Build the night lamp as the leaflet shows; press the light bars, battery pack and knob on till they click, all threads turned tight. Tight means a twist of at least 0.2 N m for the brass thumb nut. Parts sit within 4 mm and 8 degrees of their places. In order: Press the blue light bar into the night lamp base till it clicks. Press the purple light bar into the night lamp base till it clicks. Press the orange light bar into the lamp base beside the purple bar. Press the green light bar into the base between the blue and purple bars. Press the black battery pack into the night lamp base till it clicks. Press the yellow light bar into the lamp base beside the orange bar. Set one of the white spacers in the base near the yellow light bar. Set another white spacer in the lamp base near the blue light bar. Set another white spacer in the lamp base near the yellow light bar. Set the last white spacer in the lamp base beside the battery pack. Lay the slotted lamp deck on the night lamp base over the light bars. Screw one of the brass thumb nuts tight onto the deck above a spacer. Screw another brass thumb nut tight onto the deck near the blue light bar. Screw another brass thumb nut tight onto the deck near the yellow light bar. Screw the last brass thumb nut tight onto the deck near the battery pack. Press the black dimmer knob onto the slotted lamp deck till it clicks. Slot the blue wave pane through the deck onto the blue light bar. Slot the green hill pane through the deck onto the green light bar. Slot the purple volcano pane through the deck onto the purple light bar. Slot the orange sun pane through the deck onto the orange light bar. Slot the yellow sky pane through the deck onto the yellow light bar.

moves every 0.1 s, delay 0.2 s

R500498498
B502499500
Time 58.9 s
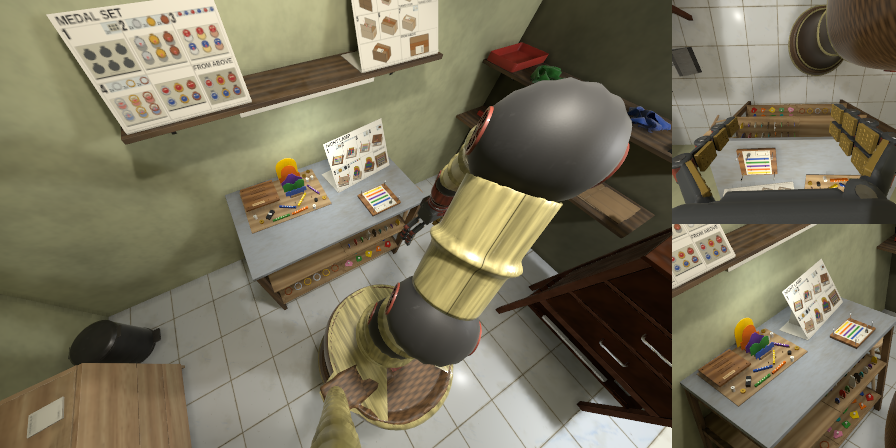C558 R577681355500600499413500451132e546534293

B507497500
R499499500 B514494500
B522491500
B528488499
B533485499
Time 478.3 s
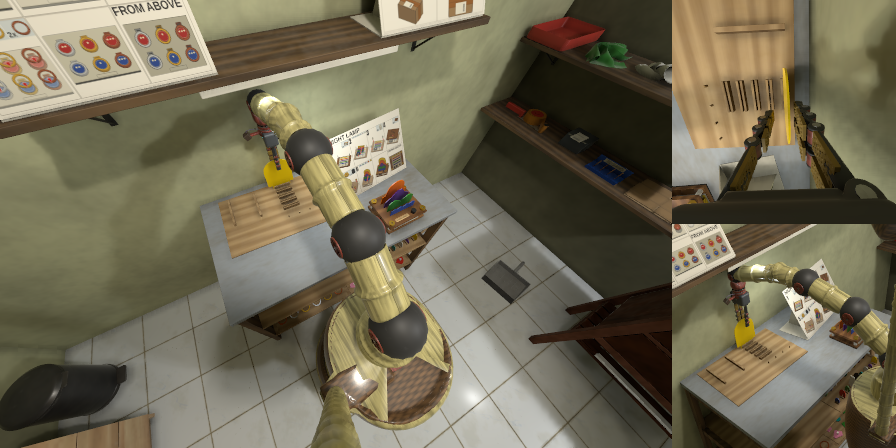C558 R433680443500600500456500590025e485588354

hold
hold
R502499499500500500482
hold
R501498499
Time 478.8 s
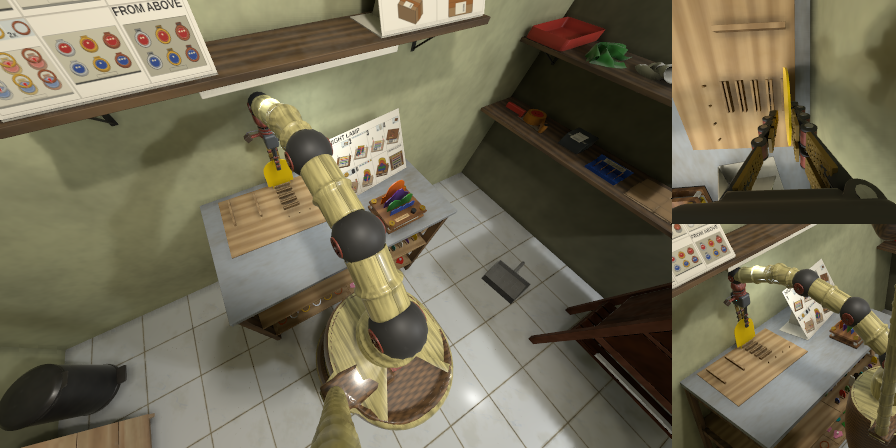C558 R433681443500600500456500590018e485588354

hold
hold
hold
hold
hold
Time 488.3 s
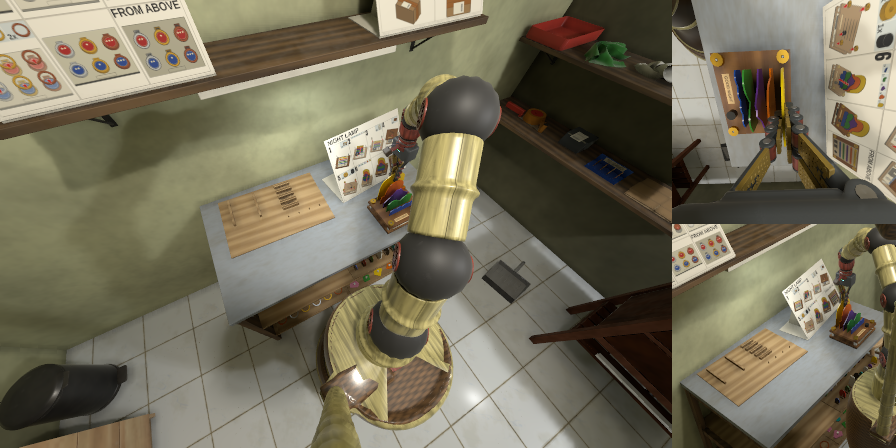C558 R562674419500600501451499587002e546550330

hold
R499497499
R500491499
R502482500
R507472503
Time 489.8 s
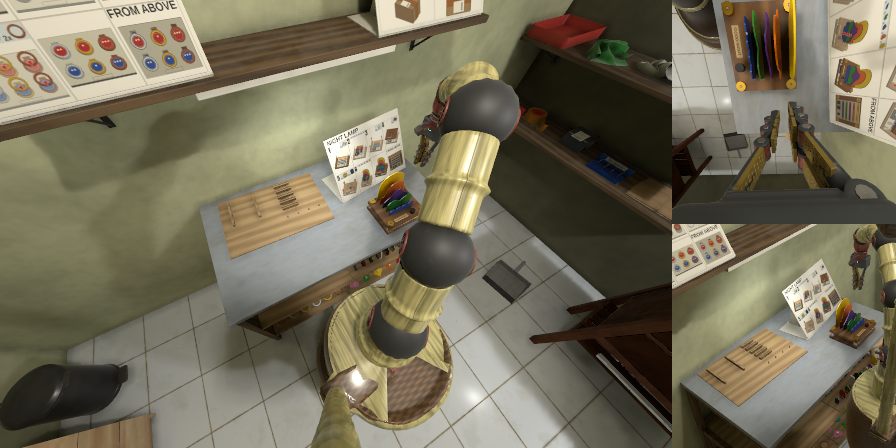C558 R586659424499600500451500587013e555551330

R494497482
R497498491
hold
hold
hold
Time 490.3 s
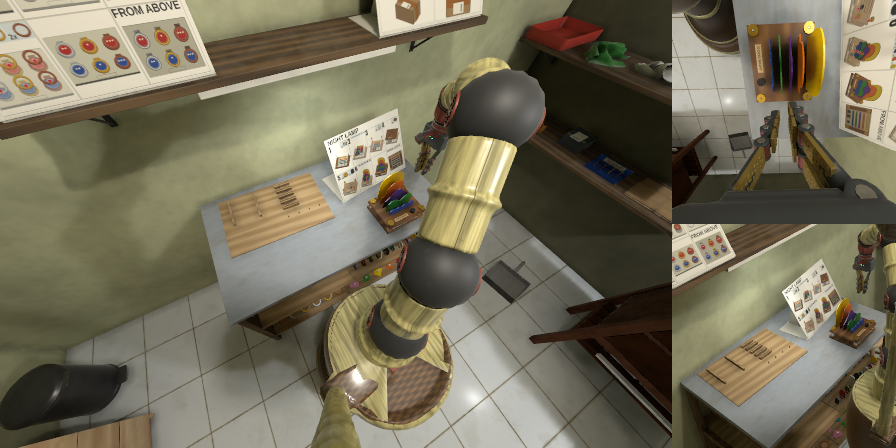C558 R584656413500600500451500587013e552544321

R496496490500500500540
R494494482500500500540
R491491473500500500540
R489489468500500500540
R489490469500500500540
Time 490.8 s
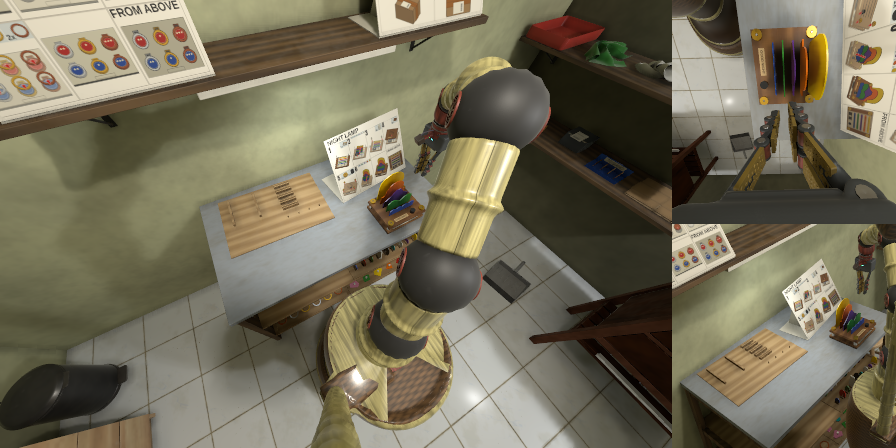C558 R582655407500600500451500587013e550541315

R491492474500500500540
R494495481499500500540
R496496487499500500540
R497497493499500501540
R499498497500500501540
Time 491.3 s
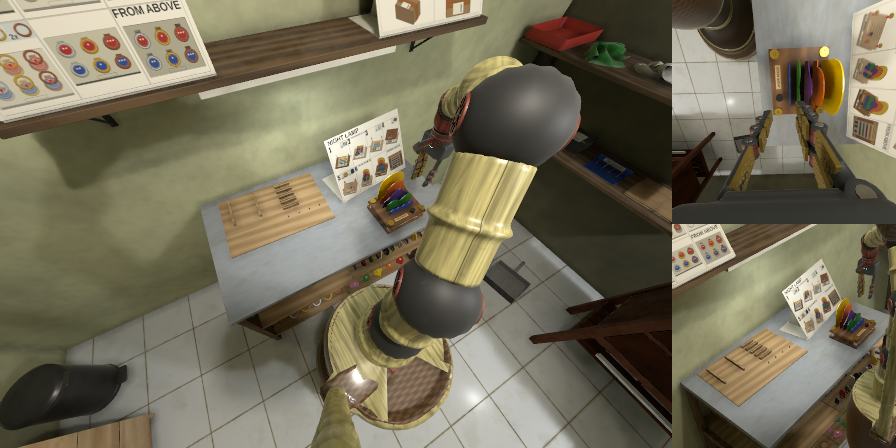C558 R578651395501600500451500587046e546536305

R500498498500500500500
hold
hold
hold
hold
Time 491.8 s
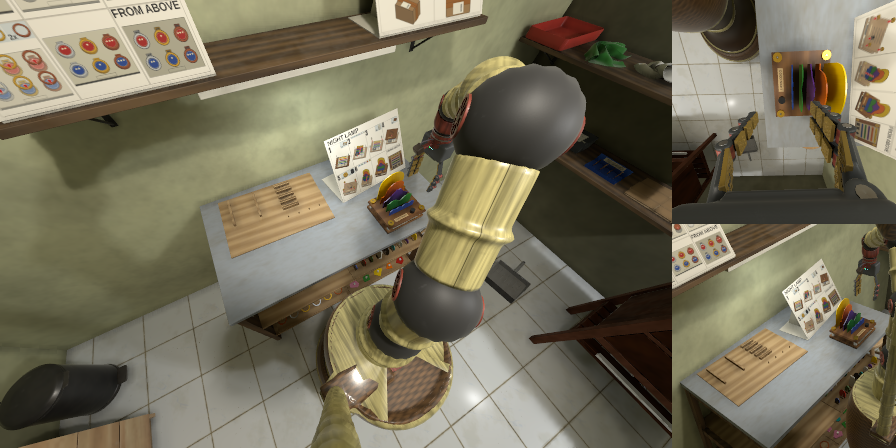C558 R577651394500600500451500587086e546536304

hold
hold
hold
hold
hold
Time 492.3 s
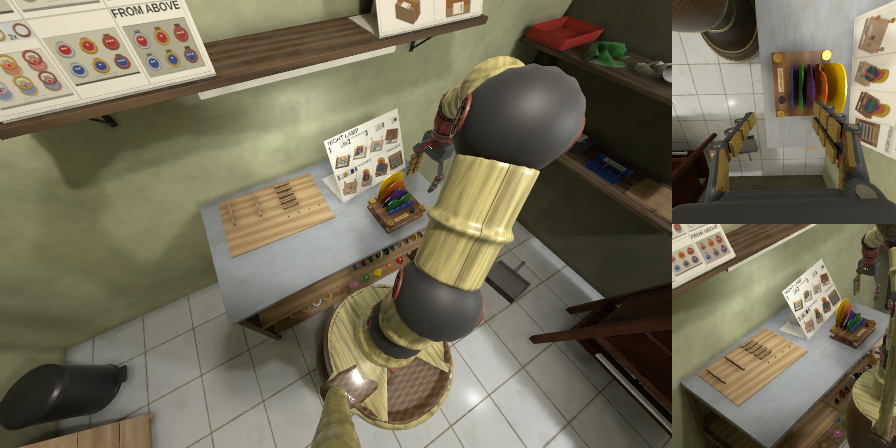C558 R577651394500600500451500587090e546536304

hold
hold
hold
hold
hold
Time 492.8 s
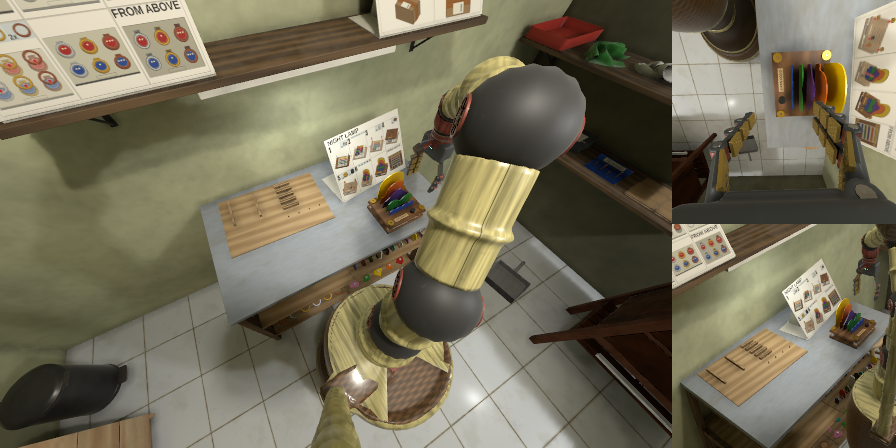C558 R577651394500600500451500587090e546536304

done
